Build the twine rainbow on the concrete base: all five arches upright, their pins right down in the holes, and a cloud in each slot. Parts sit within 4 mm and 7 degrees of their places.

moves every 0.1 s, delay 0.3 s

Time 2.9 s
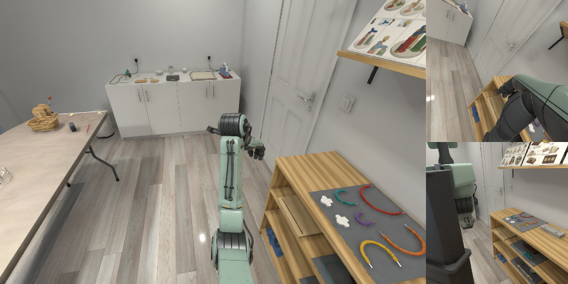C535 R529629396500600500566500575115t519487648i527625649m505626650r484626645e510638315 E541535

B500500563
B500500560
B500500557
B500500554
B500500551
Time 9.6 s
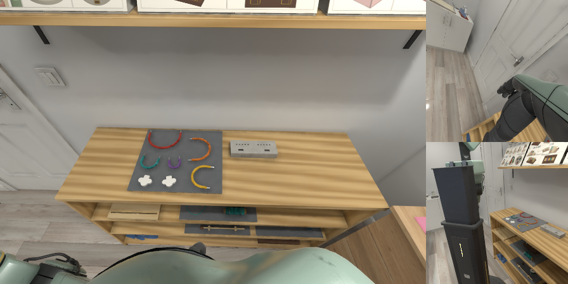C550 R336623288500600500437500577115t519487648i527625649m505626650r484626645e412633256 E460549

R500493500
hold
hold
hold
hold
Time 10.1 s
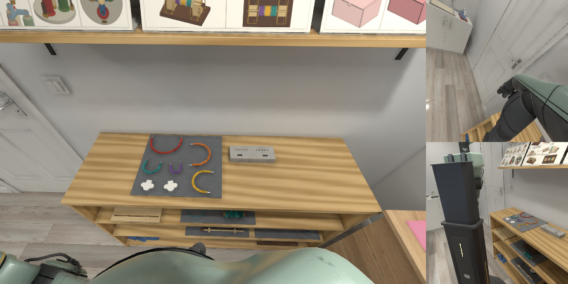C550 R336623288500600500437500577115t519487648i527625649m505626650r484626645e412632256 E460549

hold
Ri499500500m500492500r500498500
Ri496500500m500469494r500477500
Ri494500499m501441472r501439484
Ri494500499m502441447r502429448
Rm502466455r502455439
Rr502487457
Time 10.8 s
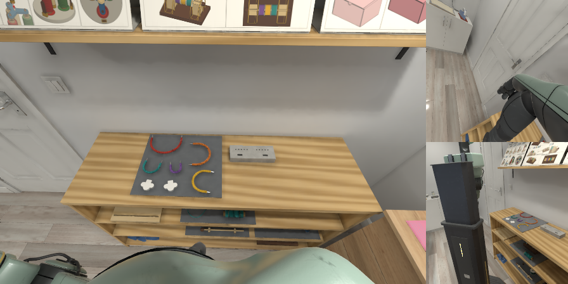C550 R336623288500600500437500577112t519487648i526625649m505612649r484618646e412632256 E460549

Rm501497492r501499487
Rm501499494r500500495
hold
hold
hold
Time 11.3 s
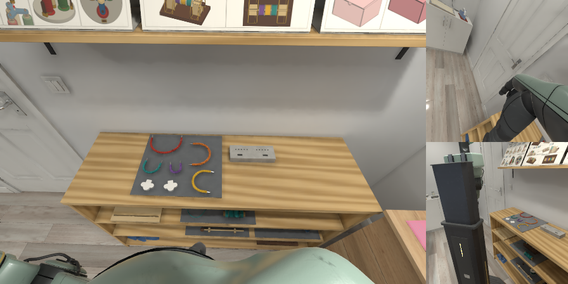C550 R336623288500600500437500577083t520487648i520625648m507553595r487548582e412632256 E460549

R508506510501497500500
R517513522502493500500t500502501i500492502
R528520534503490499500t500505501i500488502
R536523543504488497500t500508501i500487501
R541525544503488496500t500510501i500489500
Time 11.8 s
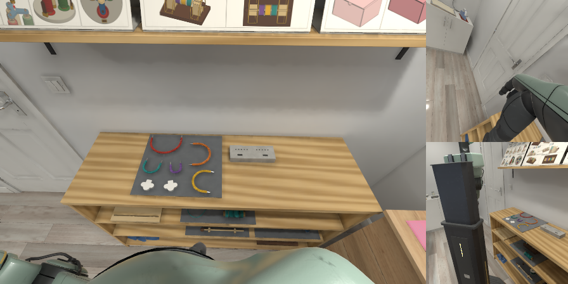C550 R337624290500600501435499576083t520487647i520625648m508553590r486548580e413633257 E460549

R543524543502488496500t500509501i500496500
R545523541502488496500t500506500i500495500
R546522540502488495500t500504498
R547521539502488495500t500503498
R549521538502488496500
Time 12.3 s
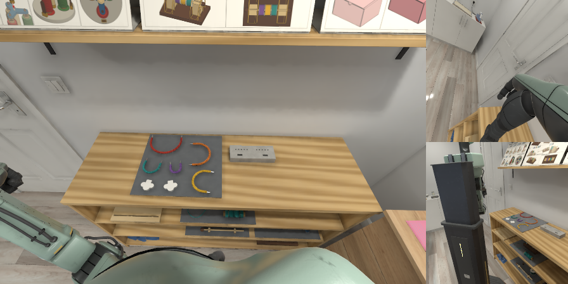C550 R357637312504600507420499560062t520499650i520608650m508553590r486548579e430645268 E460549

R550522536503489496500t500505500
R551522534503489497500t500503500i500497500m500500499
R552521533503489497500t500507500i500492500m500500497r500501498
R553521533504489497500t500502500i500501500m499500500r501500500
R553521532504489498500m500500501
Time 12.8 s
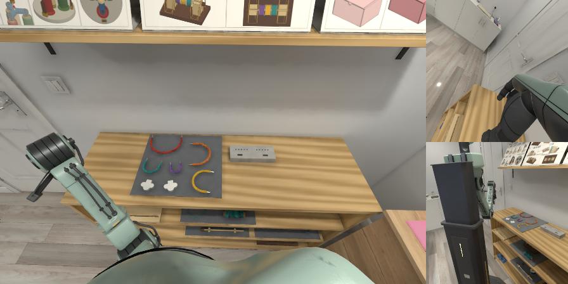C550 R384649333509599514408503540054t520505648i520604650m508553590r486548579e450653277 E460549

R553521531504490499500r500500501
R554521530505491499500
R555520530505491499500
R556520529505490499500
R556521528506490500500
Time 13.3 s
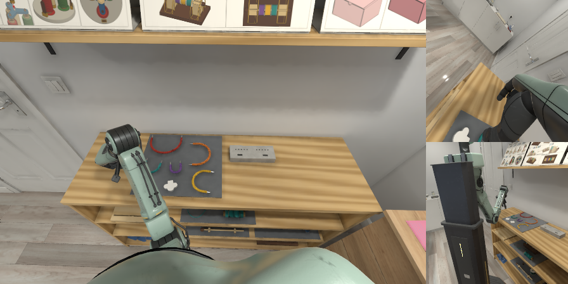C550 R413660352509597523402504520050t520509649i520604650m508553590r487548579e469659280 E460549

R555525525507488501500
R551528521507487501500
R534525514506489502500
R515519506505491502500
R505512502504494501500
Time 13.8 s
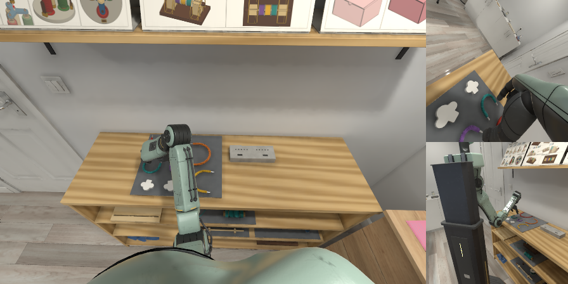C550 R444673368502594535400502499050t520509649i520604650m508553590r486549579e484661280 E460549

R502506500502497500500
hold
R500501500
hold
hold
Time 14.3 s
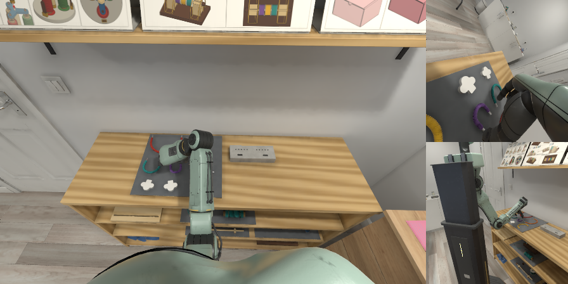C550 R454682372493591542401500484051t520509649i520604650m508553590r486549579e489662279 E460549

hold
R499511499
R499523499
R499523499
R499517500
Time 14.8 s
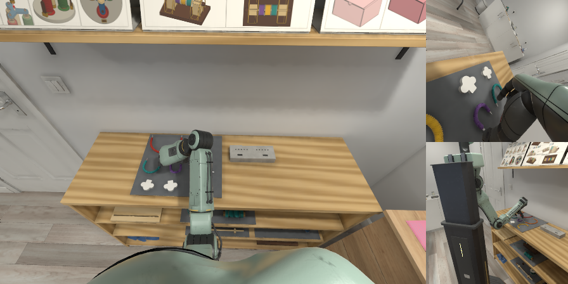C550 R454682372493591542401500484051t520509649i520604650m508553590r486549579e489662279 E460549

R500513500
R500509500
R500504500
hold
hold
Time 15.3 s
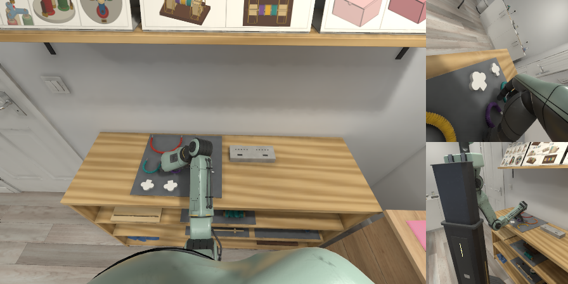C550 R453693372493591542401500484051t520509649i520604650m508553590r486549579e489663275 E460549

Rt500505500i500496500
Rt500506500i500494500
hold
R500502500t501505500i500494500
Rt502505500i501494500
Rt502505500i501494500
Rt502505500i501494500
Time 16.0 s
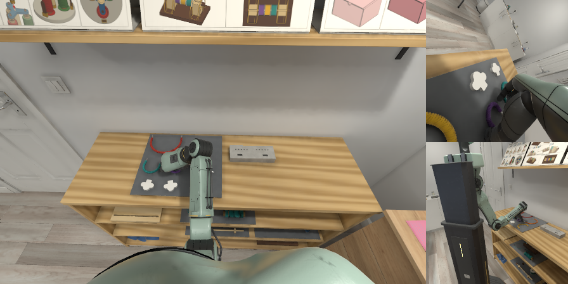C550 R453693372493590542401500485046t518512648i519601650m508553590r486549579e489663275 E460549

Rt502505500
Rt501505500i500495500
Ri500495500
Rt501504500i501495500
Rt501504500i501495500
Rt502504500i501495500
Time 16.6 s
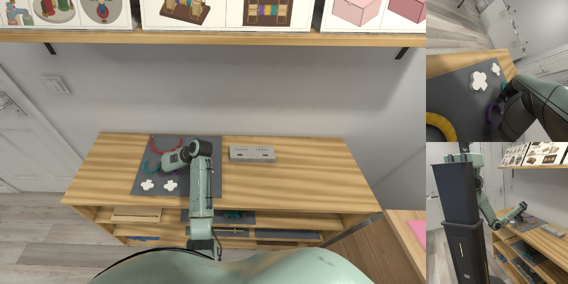C550 R453693372493590542401500485038t518517648i518595650m508553590r486549579e489663275 E460549

hold
Rt502501500i501498500
Rt502506500i502493500m500500498r500500499
Rm500500496r500500497
Rr500500496
Rt501507499i501492499m500500496
R500503500499500499500m500500497r500501497
hold
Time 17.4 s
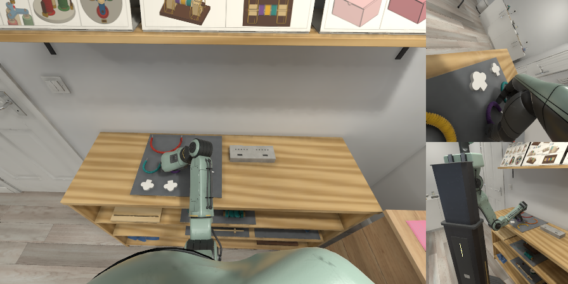C550 R453693372493590542401500484034t518520649i519592650m508553587r486549578e489663275 E460549

hold
R501500500
R501497500
R500492500
R500485500
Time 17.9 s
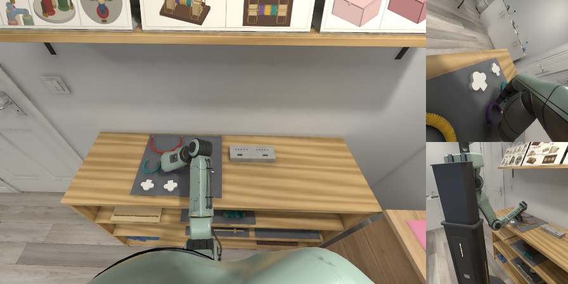C550 R453693372493591542401500484033t518520648i519592650m508553583r486550574e489663275 E460549

R500479500
R500477500500502501500
R501482501498511504500
R502489502497521507500
R506492503497525509500
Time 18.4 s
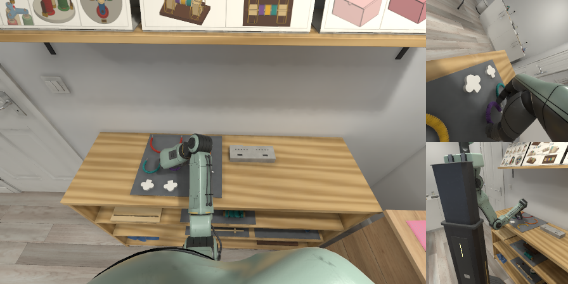C550 R454685372494591542401500485033t519520648i519591650m508553583r486550574e489662277 E460549

R510492504497526510500
R514492506497526511500
R517493507497525511500
R521493507498525510500
R523493508498525510500
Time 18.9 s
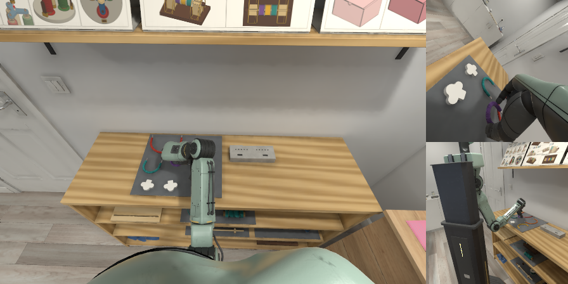C550 R457679374496592538405485527033t519520648i519591650m508553583r486550574e490665271 E460549

R525494508498525511500
R527493508499525511500
R529494508500525511500
R529494508500525511500
R530495507500525512500
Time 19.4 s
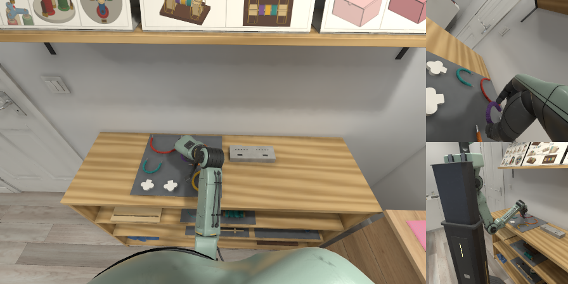C550 R470675378494593535433470568033t519520648i519591650m508553583r486550574e491667264 E460549

R530495506501525512500
R531496506501524512500
R531497505502524513500
R531496505503524514500
R532496504503523514500
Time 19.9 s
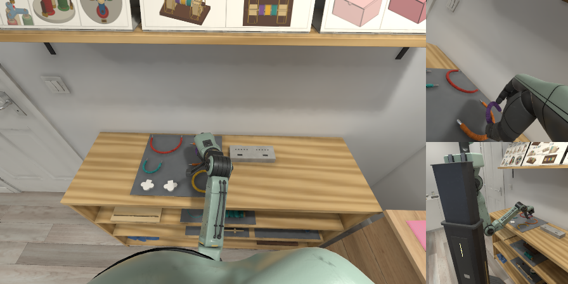C550 R486672382489591539481459589033t519520648i519591650m508553583r486550574e492668257 E460549

R533497503504523513500
R534497503505523514500
R534497503505523514500
R535498503506523514500
R537499502507523515500
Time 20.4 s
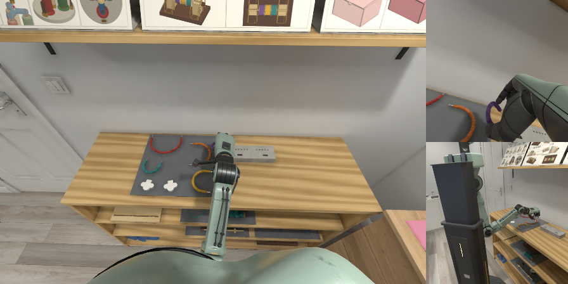C550 R504670385484585551532456584033t519520648i519591650m508553583r486550574e492669252 E460549

R538500501507522515500
R538500501507522515500
R538500500508522515500
R536502499508521515500
R533502499509521515500
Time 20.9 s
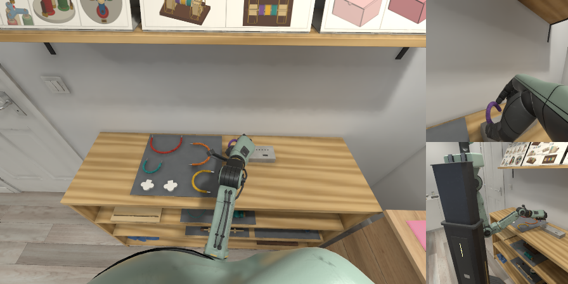C550 R524668386485572567575464556033t519520648i519591650m508553583r486550574e493669250 E460549

R528503499510521515500
R523503500511520515500
R515503500512518515500
R507504502512516513500
R503511511507510508500
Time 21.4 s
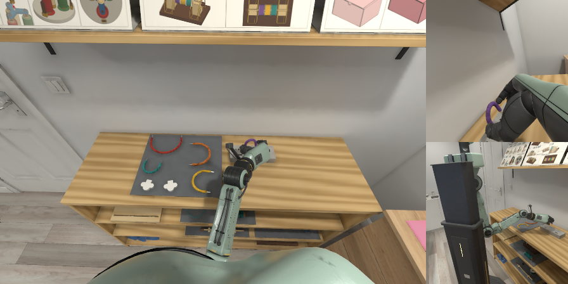C550 R543668386495555583597485516033t519520648i519591650m508553583r486550574e494669252 E460549

R501516519
R500513517
R500508510
R500504505
hold
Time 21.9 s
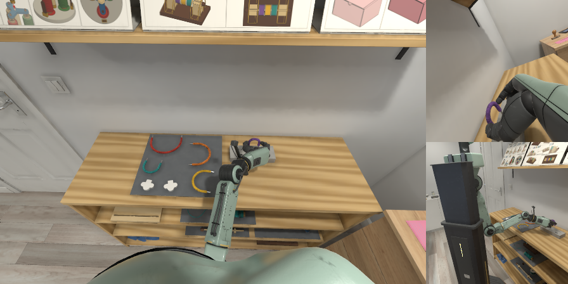C550 R546672392503543590600500497033t519520648i519591650m508553583r486550574e494668257 E460549

hold
hold
hold
R500500500
hold
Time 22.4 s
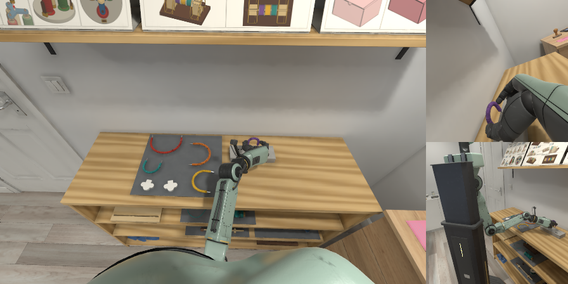C550 R546674394503543590600500497033t519520648i519591650m508553583r486550574e495668259 E460549

hold
R500503500501500501500
R501507500
R501509499
R500509499
R500508500t499506499m500500499
R500506500
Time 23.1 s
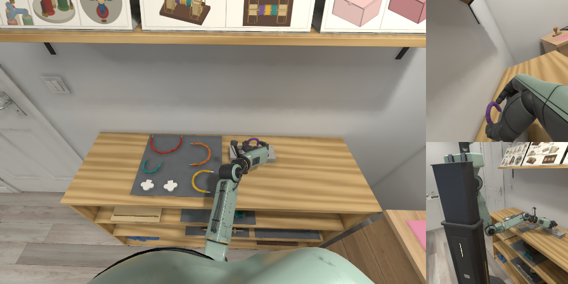C550 R547675394503542591600501497033t519520648i519591650m508553583r486550574e495668259 E460549

R500504500
R500504500
R500503500
R500503500
Rt501507500
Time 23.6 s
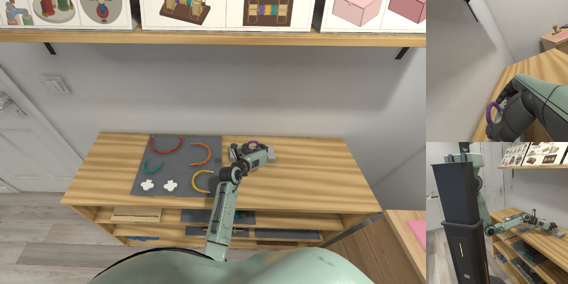C550 R547679394503542591600501497033t518520648i519591650m508553582r486550574e494668258 E460549

hold
hold
hold
hold
R500503500
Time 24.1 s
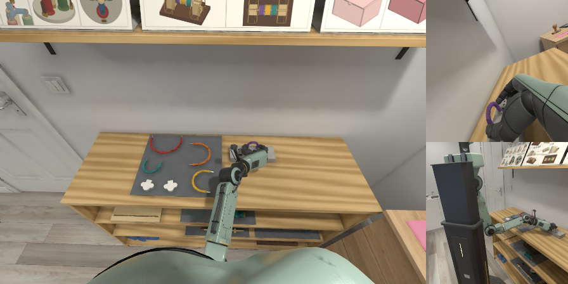C550 R547681394503542591600501497033t518520649i519591650m508553582r486550574e494668258 E460549

R500506500
R500507500
R500505500t501505500i501495500
Rt500502500i500498500
R500501499t499500500i500501500
Rt499499500
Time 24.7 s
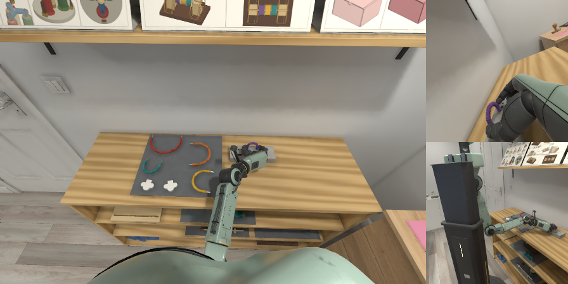C550 R547683394503542591600501497033t518520649i519591650m508553582r486550574e494668258 E460549

Ri500501500
Rt500498500
Rt500496500i500503500
Rt500494500i500506500m500500502r500500502
Rt501493500i500508500m500500504r500499504
Rm500500505r500499504
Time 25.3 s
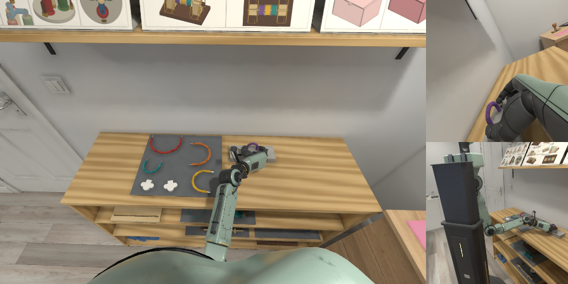C550 R547683394503542591600501497035t518518649i519593650m508553582r486550574e494668258 E460549

Rm500500504r500499503
Rm500500503r500500502
hold
Rr500500501
hold
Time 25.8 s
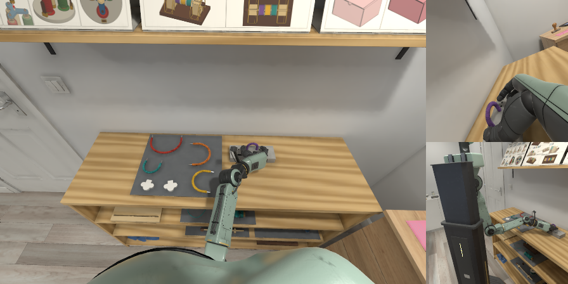C550 R547683394503542591600501497047t519510649i519602650m508552588r486548578e494668258 E460549

hold
R500497495
R499494488
R499491479
R499489474500499499500
R496488481495494492500
R490489490490488485500t500498500i500502500
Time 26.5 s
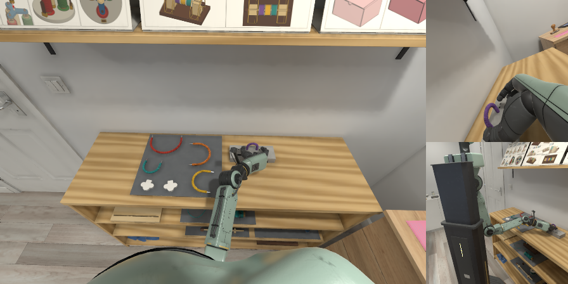C550 R546682390503542591600501497048t519510649i519602650m508552589r486548580e494668256 E460549

R479490497489484483500t500494500i500506500
R468492500489482483500t500491500i500509500
R459494501489481483500t500490500i500510500
R454496501490480484500
R451497501491479484500
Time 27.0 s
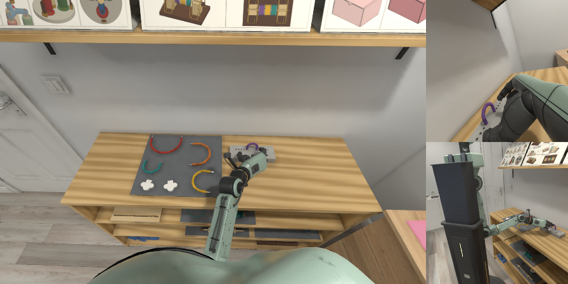C550 R539676383496555583596480517054t519506649i519606650m508552589r486548580e492670246 E460549

R449498502492479484500
R447498502492479485500
R447499501492478485500
R449500501492478485500
R450501501493478485500
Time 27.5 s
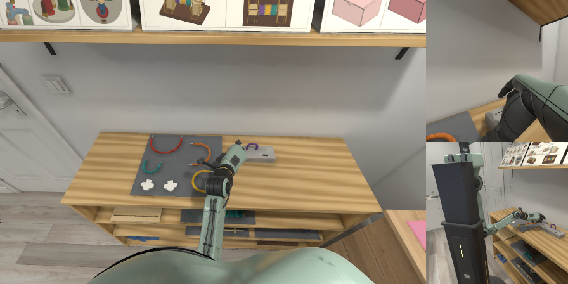C550 R512675383488572569572459555066t519498649i519614650m508552589r486548580e490670242 E460549

R451501500494478485500
R452501499494477485500
R452502499494477486500
R452503499494477486500
R453503499495477486500
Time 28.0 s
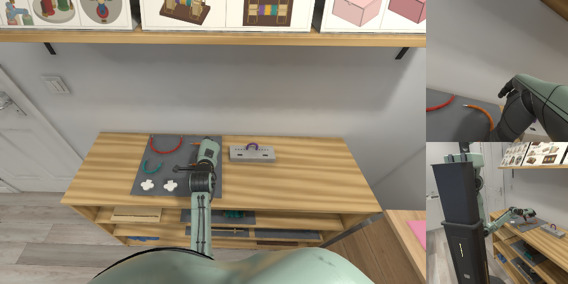C550 R485676383488584553530452583066t519498649i519614650m508552589r486548580e489670244 E460549

R454503498496476487500
R454502497497476487500
R454502496497476487500
R455503495497476487500
R457503495498476488500
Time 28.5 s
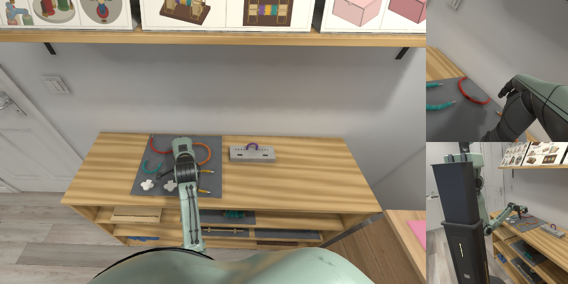C550 R459677381493591540478459589066t519498649i519614650m508552589r486548580e488669252 E460549

R459503494499475488500
R462504493499475488500
R467504494499476488500
R472504495499476488500
R478504495499475488500
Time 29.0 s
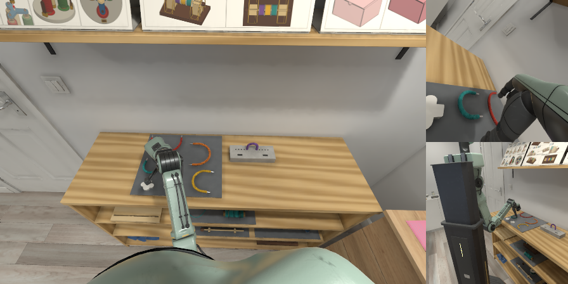C550 R436679378500593536432473568066t519498649i519614650m508552589r486548580e483667263 E460549

R485504496499477488500
R492503498499482490500
R497502500499488494500
R500501500499494497500
R501501500499497498500
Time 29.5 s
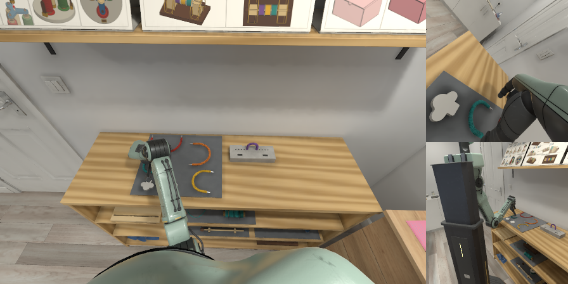C550 R423681375506593537405494531066t519498649i519614650m508552589r486548580e477663274 E460549

R500500500
hold
hold
hold
hold
R500511500
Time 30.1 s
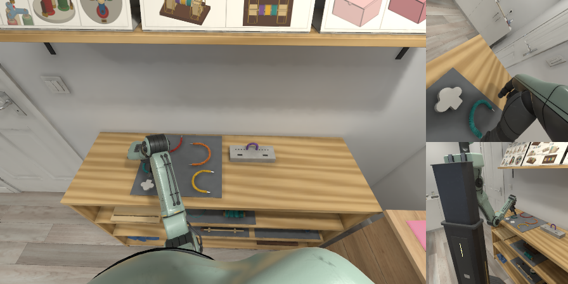C550 R423682375507593537402499522066t519498649i519614650m508552589r486548580e476661278 E460549

R501522499500499501500
R501523499
R500518499
R500513500
R500508500
R500504500
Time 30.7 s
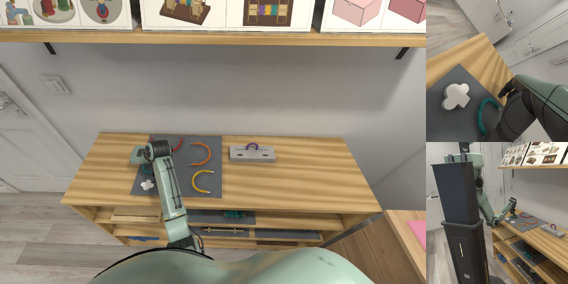C550 R423690375506593537402498521066t519498649i519614650m508552589r486548580e477662276 E460549

hold
Rt501500500
Ri500499500
Rt501504500i500496500
hold
Rt501504500i500496500
R500501500t500505500i500496500
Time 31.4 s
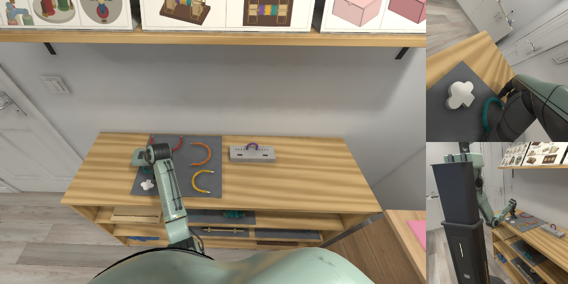C550 R423693375507593537402499521066t519498649i519614650m508552589r486548580e477663275 E460549

Ri500496500
Rt501505500i500496500
Rt501505500i500496500
Rt501506500i500496500
Rt501502500i501500500
Rt502506501i501495500m500500499r500500499
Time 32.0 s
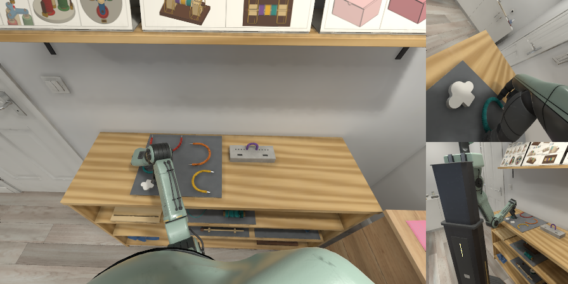C550 R423693375507593537402499521058t518502648i519606650m508552589r486548580e477663275 E460549

Rt502508501i501494500m500500497r500500497
Rt502509501i500493500m500500496r500500496
Rm500500496r500500496
Rm500500497r500501497
Rm500500498
hold
